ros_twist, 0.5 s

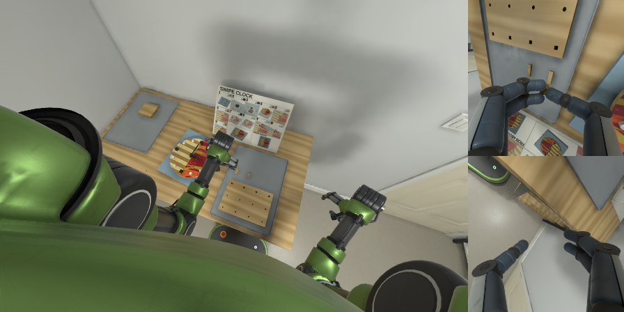R 402 -329 978, 31 29 -91, 67 61 42, 56, tips 0 -37 145, 12 36 147, -12 36 147. L 436 165 958, 4 -41 -91, -8 91 -41, 0, tips 0 8 129, 12 -8 131, -12 -9 131. Base. Camera 92 21 1803, 43 16 -89, 34 -94 0

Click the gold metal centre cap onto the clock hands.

right_twist: {linear: {x: 0.000, y: 0.001, z: 0.000}, angular: {x: 0.00, y: 0.00, z: 0.00}}
right_gripper: {position: 0.056}
right_thumb: {thumb_x: 0.000, thumb_y: 0.000, thumb_z: 0.000}
right_index: {index_x: 0.000, index_y: 0.000, index_z: 0.000}
right_middle: {middle_x: 0.000, middle_y: 0.000, middle_z: 0.000}
left_twist: {linear: {x: 0.010, y: 0.279, z: 0.001}, angular: {x: -0.15, y: 0.00, z: 0.00}}
left_gripper: {position: 0.000}
left_thumb: {thumb_x: 0.000, thumb_y: 0.000, thumb_z: 0.000}
left_index: {index_x: 0.000, index_y: 0.000, index_z: 0.000}
left_middle: {middle_x: 0.000, middle_y: 0.000, middle_z: 0.000}
cmd_vel: {linear: {x: 0.000, y: 0.000}, angular: {z: 0.000}}
